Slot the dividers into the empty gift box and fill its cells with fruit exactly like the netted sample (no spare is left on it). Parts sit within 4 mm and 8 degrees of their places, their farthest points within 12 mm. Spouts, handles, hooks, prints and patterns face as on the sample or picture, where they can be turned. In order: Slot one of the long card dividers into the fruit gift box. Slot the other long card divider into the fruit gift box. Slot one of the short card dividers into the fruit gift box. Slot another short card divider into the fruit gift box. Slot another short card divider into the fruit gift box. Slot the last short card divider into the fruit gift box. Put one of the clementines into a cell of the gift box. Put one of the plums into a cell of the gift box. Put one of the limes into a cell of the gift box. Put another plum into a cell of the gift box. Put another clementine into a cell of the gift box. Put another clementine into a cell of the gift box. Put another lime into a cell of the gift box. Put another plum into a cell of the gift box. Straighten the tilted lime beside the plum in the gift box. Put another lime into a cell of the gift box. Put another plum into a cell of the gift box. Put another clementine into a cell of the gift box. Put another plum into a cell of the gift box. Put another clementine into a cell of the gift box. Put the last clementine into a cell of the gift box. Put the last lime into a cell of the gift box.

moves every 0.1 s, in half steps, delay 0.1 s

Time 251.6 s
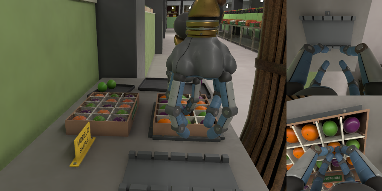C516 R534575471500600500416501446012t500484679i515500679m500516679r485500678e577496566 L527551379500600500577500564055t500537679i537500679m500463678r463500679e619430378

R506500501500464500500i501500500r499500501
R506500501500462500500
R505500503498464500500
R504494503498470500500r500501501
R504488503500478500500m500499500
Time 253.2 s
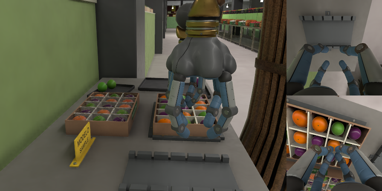C516 R535567469500600500441500420012t500484679i516500679m500515679r485500679e575495566 L527551379500600500577500564055t500537679i537500679m500463678r463500679e619430378

R496498467500534500500
R496506467500534500500
R496506469498534500500
R494504468498532502500
R496508471500532502500
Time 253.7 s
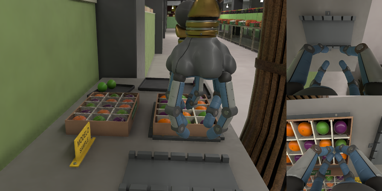C516 R534566460500600500419501442012t500484679i516500679m500515679r485500679e572491557 L527551378500600500577500564055t500537679i537500679m500463678r463500679e619430378

R496516477500526500500
R499526484498516500500
R499528494498508502500
R502526500
R501518504498492500500
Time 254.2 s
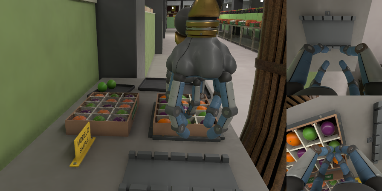C516 R532572454500600501409500460012t500484679i516500679m500515679r485500679e570487551 L527551378500600500577500564055t500537679i537500679m500463678r463500679e619430378

R501510504498482500500
R502502502500474500500m500501500
R505502503500468500500r499500500
R505502503500464500500
R505500503500462500500i499499500
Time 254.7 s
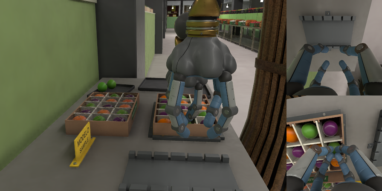C516 R533575454500600500417500444012t500484679i516501679m500516679r485500679e569487550 L527551379500600500577500564055t500537679i537500679m500463678r463500679e619430378

R505500503500462500500e484492499
R505498503500464500500m501499500
R505494503500470500500
R504488503500478498500m502499500
R501482504500488498500m501499500
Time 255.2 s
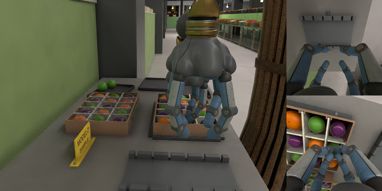C516 R534574454500600500440500420013t500484679i515500679m500516679r484500679e567487552 L527551379500600500577500564055t500537679i537500679m500463678r463500679e619430378

R500480502
R502488502m499500500
hold
hold
R504482503
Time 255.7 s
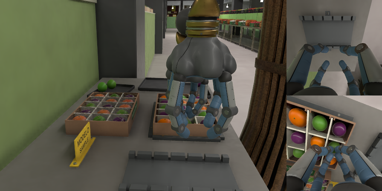C516 R533571454500600500444501417012t500484679i515500679m500516679r484500679e567487552 L527551379500600500577500564055t500537679i537500679m500463678r463500679e619430378

R504466511t500499500i502500500m500501500r499500500
R504456540
R508458571t500498500i503500500m500503500r498500500
R511468596t500498500m500502500
R511476608t500497500i503500500m500503500r498500500
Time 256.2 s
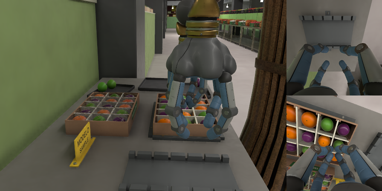C516 R534563461500600500444500417014t500483679i517500679m500517679r483500679e570491560 L527551378500600500577500564055t500537679i537500679m500463678r463500679e619430378

R512482611r498500500
R513484609502500500500t500497500i503500500m500503500r497500500
R513484609
R512484611t500498500i503500500m500503500r497500500
R512484611
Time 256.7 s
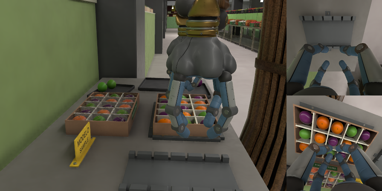C516 R537558490500600499444499417022t500479679i521500678m500520679r480500678e588502581 L527551379500600500577500564055t500537679i537500679m500463678r463500679e619430378

R512484611t500498500i503500500m500503500r497500500
R512482611t500498500
R512482613t500497500i502500500m500503500r497500500
R512484611
R512484611t500497500i503500500m500503500r497500500
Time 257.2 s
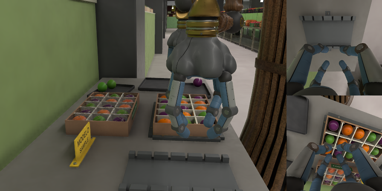C516 R539553519500600499444499417028t500476679i524500678m500524679r476500678e611504593 L527551379500600500577500564055t500537679i537500679m500463678r463500679e619430378

R512484611
R512484611t500497500i503500500m500503500r497500500
R511484608
R511484600
R509488577
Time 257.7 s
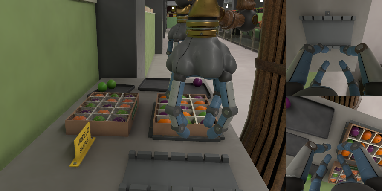C516 R542548548500600499444499417036t500472679i527500678m500527679r473500678e630502599 L527551379500600500577500564055t500537679i537500679m500463678r463500679e619431379

R506492552
R503496527
hold
hold
R502500502
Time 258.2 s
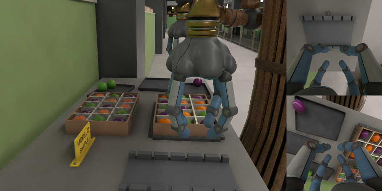C516 R543546560500600500444500417037t500472679i527500678m500528679r472500678e636501601 L527551379500600500577500564055t500537679i537500679m500463678r463500679e618431379

hold
hold
hold
hold
hold
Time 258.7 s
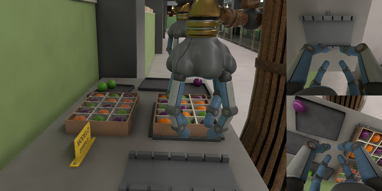C516 R543546560500600500444500417037t500472679i527500678m500528679r472500678e636501601 L527551379500600500577500564055t500537679i537500679m500463678r463500679e619431379

hold
hold
hold
hold
hold
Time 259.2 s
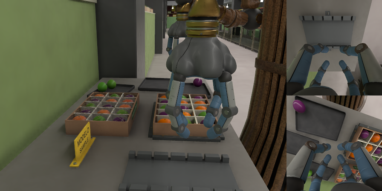C516 R543546560500600500444500417037t500472679i527500678m500528679r472500678e636501601 L527551379500600500577500564055t500537679i537500679m500463678r463500679e618431379

done
